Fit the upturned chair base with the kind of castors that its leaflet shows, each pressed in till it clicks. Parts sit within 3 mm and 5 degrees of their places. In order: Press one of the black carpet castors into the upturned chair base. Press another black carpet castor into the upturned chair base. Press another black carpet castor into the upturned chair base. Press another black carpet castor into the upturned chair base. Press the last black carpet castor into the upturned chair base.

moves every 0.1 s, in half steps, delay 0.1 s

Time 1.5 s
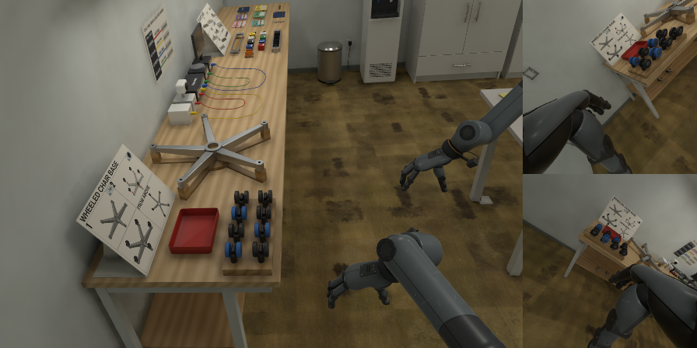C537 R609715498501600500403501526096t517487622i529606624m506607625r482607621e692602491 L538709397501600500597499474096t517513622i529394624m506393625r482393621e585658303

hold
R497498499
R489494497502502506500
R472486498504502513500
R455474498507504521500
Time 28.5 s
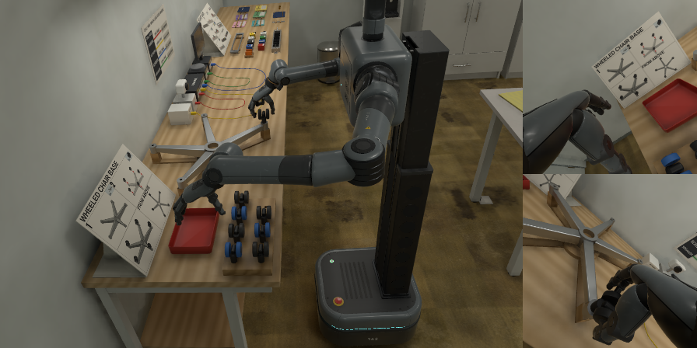C537 R483732674508600500400508506068t517504623i527588625m506589625r487541565e593679671 L438699469501600500600499498096t517513622i529394623m506393625r482393621e544640437

R496434482
R493440458
R486466425
R484490402498500501500
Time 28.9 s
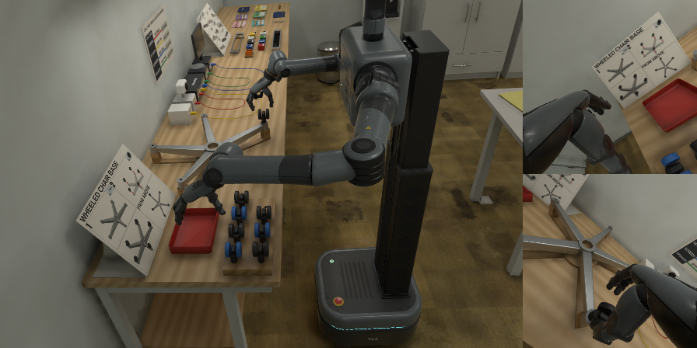C537 R482720667507600500400507506067t517505623i527588625m506589625r487541566e592676673 L438698469500600500600500498096t517513622i529394623m506393625r482393621e544640437

R482502397
R481508395497500503500
R481508395
R483508394499500503500
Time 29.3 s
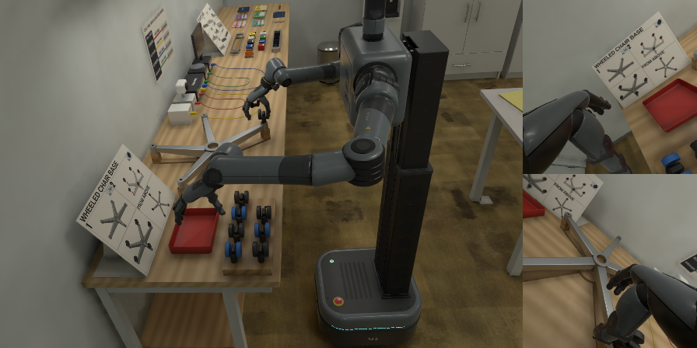C537 R478720648506600499400506506067t517505623i527588625m506589625r487541566e586682670 L438699469501600500600499498096t517513622i529394623m506393625r482393621e544640437

R481508395497500503500
R481508395
R482508397499502503500
R482508397499502503500
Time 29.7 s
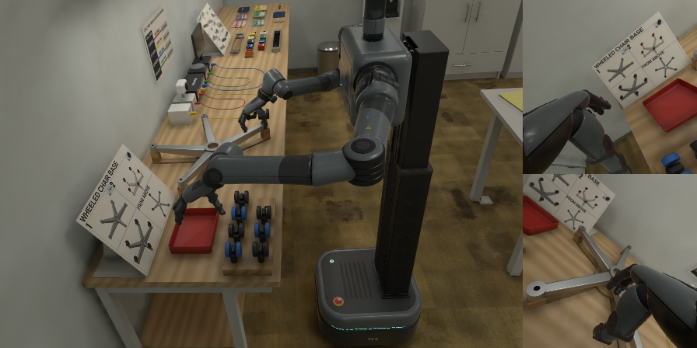C537 R474722622505600498400505506067t517505623i527588625m506589625r487541566e576690664 L438698469501600500600499498096t517513622i529394623m506393625r482393621e544640437

R484510396497500503500
R484508396
R482508397497500503500
R482508397
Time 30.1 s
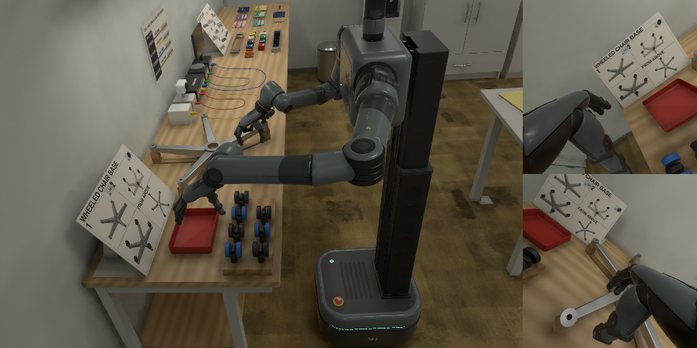C537 R470724599503600497400503507067t517505623i527588625m506589625r487541566e565697653 L438698469501600500600499498096t517513622i529394623m506393625r482393621e544640437

R481508395e448516441
R481508395499500503500e450512441
R482508397497502503500e455510437
R484510398e458506434
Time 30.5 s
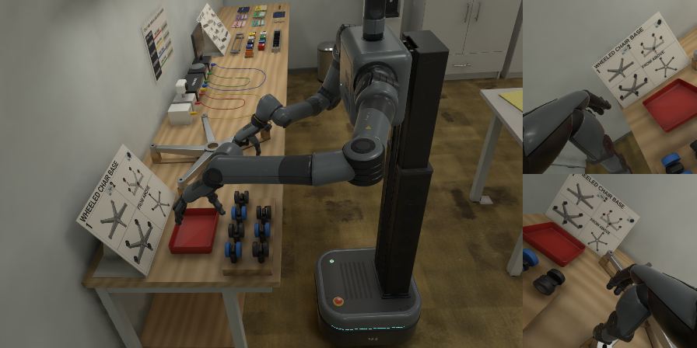C537 R466726577501600495400501507067t517505623i527588625m506589625r487541566e553701639 L438699469501600500600499498096t517513622i529394623m506393625r482393621e544640437

R484510396497500503500e457502432
R484514402e455494445
R487522418e448484468
R489526438e448478487
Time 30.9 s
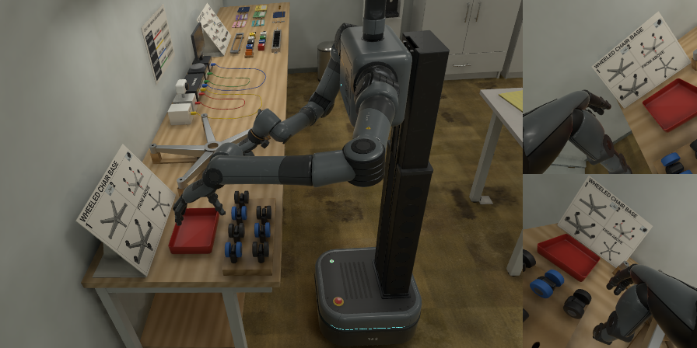C537 R462729555500600494400500508067t517505623i527588625m506589625r487541566e543702626 L438699469501600500600499498096t517513622i529394623m506393625r482393621e544640437

R490530457e456480495
R493524473e470484497
R496518482e479488500
R499510492e486492502
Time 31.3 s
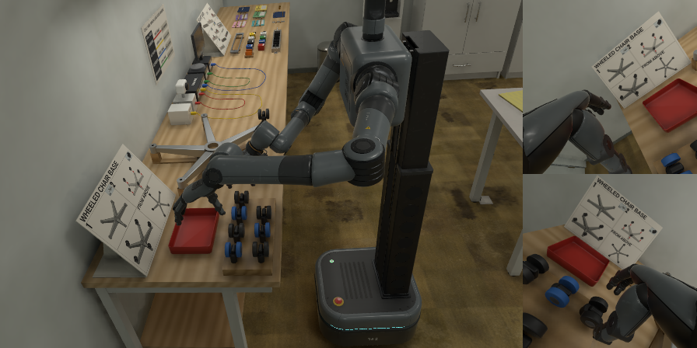C537 R460735546500600494400500508067t517505623i527588625m506589625r487541566e534697623 L438698469501600500600499498096t517513622i529394623m506393625r482393621e544640437

R501504497
hold
hold
hold
R496516501499502498500
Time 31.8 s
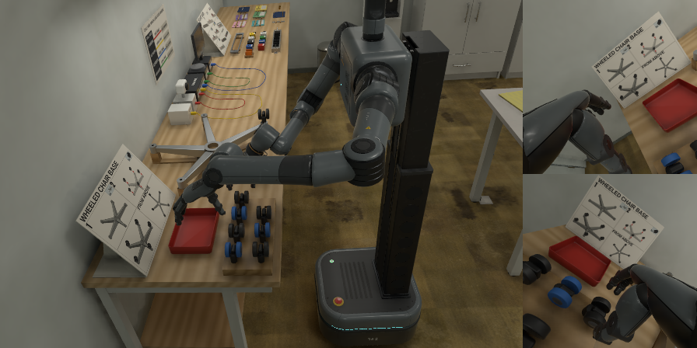C537 R460736545500600494400500508067t517505623i527588625m506589625r487541566e532696623 L438698469501600500600499498096t517513622i529394623m506393625r482393621e544640437

R494536500497502499500
R496552499497502499500
R497556499497502499500t500503500i500498500m500497500
R499544498t500509500i499493500m500492500
